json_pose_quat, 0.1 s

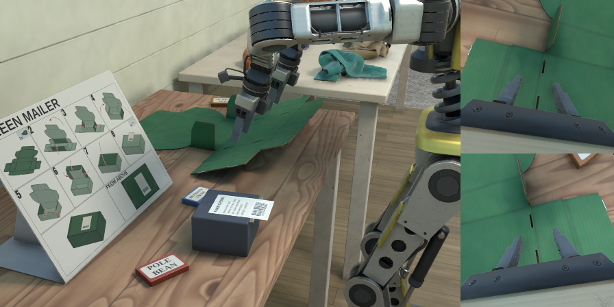R 466 -135 71, 30 0 -95, -1 -100 -1, 60. L 467 126 70, 29 -1 -96, -1 -100 0, 60. Base. Camera -26 1405 612, 35 -85 -40, -93 -38 0
{"right": {"position": [0.466, -0.135, 0.071], "rotation": [0.003, -0.988, 0.006, -0.152], "gripper": 0.060}, "left": {"position": [0.467, 0.126, 0.070], "rotation": [0.003, 0.989, -0.005, 0.149], "gripper": 0.060}, "base": [0.000, 0.000, 0.000]}

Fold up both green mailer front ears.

{"right": {"position": [0.420, -0.150, 0.062], "rotation": [0.011, -0.995, 0.007, -0.094]}, "left": {"position": [0.421, 0.141, 0.062], "rotation": [0.015, 0.996, -0.003, 0.088]}}
